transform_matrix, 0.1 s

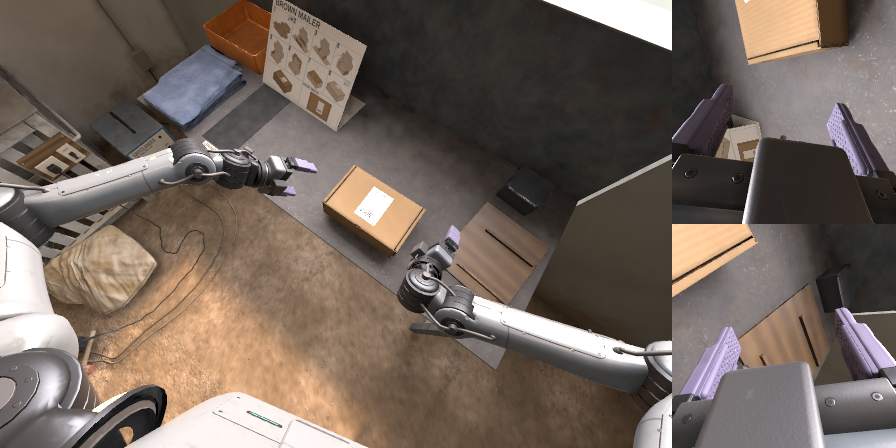R 493 -168 973, 79 -25 -56, 44 -41 80, 94. L 538 241 988, 50 -50 -71, -50 50 -71, 94. Base. Camera 213 19 1625, 34 12 -93, 34 -94 0
right matrix: 0.424 0.439 0.792 0.493 0.880 -0.407 -0.245 -0.168 0.215 0.801 -0.558 0.973; gripper: 0.094
left matrix: -0.710 -0.500 0.497 0.538 -0.705 0.503 -0.501 0.241 0.000 -0.705 -0.709 0.988; gripper: 0.094
base: 0.000 0.000 0.000

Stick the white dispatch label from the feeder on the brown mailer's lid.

done
